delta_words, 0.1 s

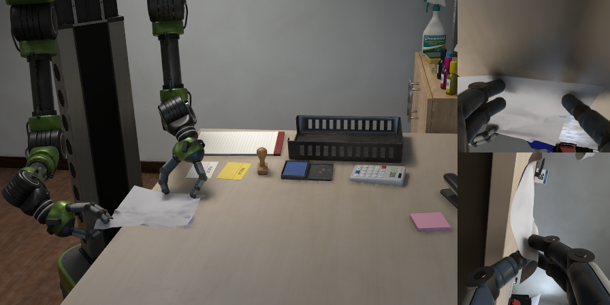R -343 678 1326, 98 0 -21, 6 -96 29, 0, tips 0 -5 145, 12 2 147, -12 3 147. L -175 695 1522, -25 78 -57, 95 8 -30, 64, tips 0 41 145, 12 -40 146, -12 -39 146. Camera 714, -2 36 93, 100 6 0

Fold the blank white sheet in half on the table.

R right 2 up 21 away 6 tipnear 12 tipleft 2t500515492i500487493m500487494 L down 4 tipright 1 close 1t500499501i500500500m500500500
